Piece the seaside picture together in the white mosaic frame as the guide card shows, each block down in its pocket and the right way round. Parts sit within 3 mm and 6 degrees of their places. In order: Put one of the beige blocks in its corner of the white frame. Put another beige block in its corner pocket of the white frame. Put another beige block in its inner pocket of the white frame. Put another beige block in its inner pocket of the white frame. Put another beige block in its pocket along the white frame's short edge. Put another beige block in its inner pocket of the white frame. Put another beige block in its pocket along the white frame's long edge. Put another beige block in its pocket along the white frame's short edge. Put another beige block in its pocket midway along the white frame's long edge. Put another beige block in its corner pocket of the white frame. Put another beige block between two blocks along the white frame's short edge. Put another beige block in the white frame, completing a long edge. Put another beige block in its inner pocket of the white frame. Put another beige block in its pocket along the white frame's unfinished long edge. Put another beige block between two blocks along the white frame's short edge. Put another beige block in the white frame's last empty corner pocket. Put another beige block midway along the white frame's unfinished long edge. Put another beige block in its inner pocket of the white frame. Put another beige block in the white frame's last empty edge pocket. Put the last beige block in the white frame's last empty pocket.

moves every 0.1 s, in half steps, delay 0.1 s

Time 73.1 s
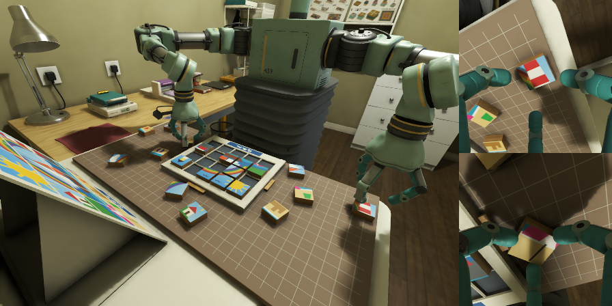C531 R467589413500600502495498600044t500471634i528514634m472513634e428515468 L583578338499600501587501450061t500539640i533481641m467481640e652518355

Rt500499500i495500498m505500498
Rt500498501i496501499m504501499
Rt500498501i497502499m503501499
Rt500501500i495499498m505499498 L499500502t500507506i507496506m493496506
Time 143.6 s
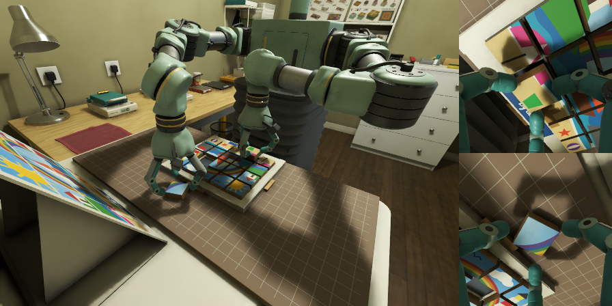C531 R472585350498600500402498521066t500459642i536521643m464520643e467511419 L521583387501600501443502418045t500528632i528486632m472486632e574525342

R501516504i496498494m504498494 L499516502
R501506504i497498495 L499512502
R501500504500500500500m503499496 L501508502
Rt500501498
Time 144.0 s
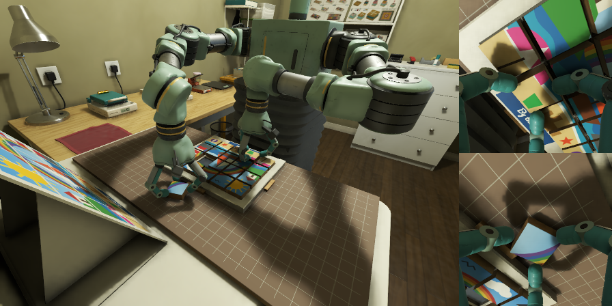C531 R472589350499600500402499521051t500466636i529517634m471516634e467514419 L521586387501600501443502418045t500528632i528486632m472486632e574527342

Rt500502497 Lt500496499i486503494m514504494
Rt500502500i497499499m502499499
Rt500502503i494497498m505497498
Rt500503503i491495497m508496497
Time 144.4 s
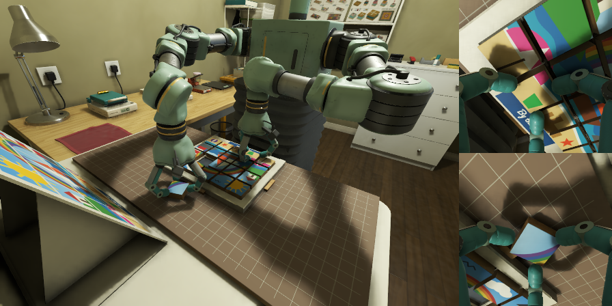C531 R472589350499600500402499521048t500467634i528516632m472516633e467514419 L521587387501600501443501418045t500528632i528486632m472486633e574527342

Rt500506498i500501500m500501500 Lt500498499i493502497m507502497
Rt500500498i498501500m502501500 Lt500500499i500501500m501500500
Rt500502496i494499497m507498497 L499496502t500502500i501499501m499499501
Rt500503497i489494495m511494495 L499492502t500503500i503498503m497498503
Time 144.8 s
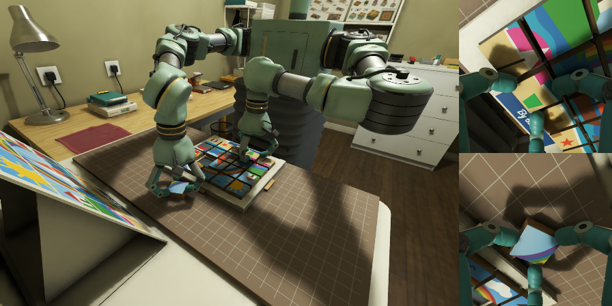C531 R472589350499600500402499521046t500470634i528515633m472516633e467514419 L521587387501600501443501418045t500528632i528486632m472486633e574527342

Rt500506496i488494494m513493494 L499480502t500504502i504497505m496498505
L499466502t500506505i507496509m494496508
Rt500505498 L509460496t500507507i504497506m494495508
R501494504 L525466484i501498503m498497503
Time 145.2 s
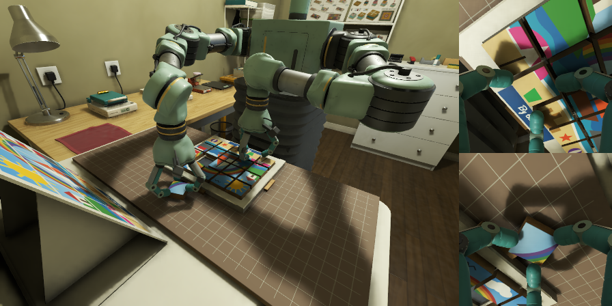C531 R472589350499600500402499521044t500471632i528514632m472514632e467514419 L521584387501600501443502418057t500534635i534483639m467483639e574526342

R501480504 L554472464t500505504i499499500
R501458502m513496494 L584474439t500501501
R505442510500492500500 L608470423m501500499
R512442524500476500500 L619466413t500499499
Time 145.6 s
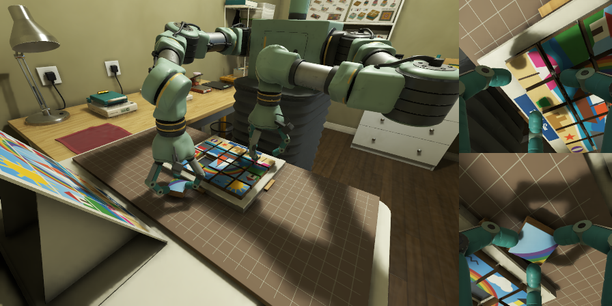C531 R472587350499600500402499521044t500471633i528514632m472514632e467513419 L528580382501600501443502418062t500539640i534481640m466481641e583522339

R522454548500454500500 L623466413t500501500
R531468571500428500500 L623466413
R539480590500408500500 L623466413
R544488600500396500500 L623466413
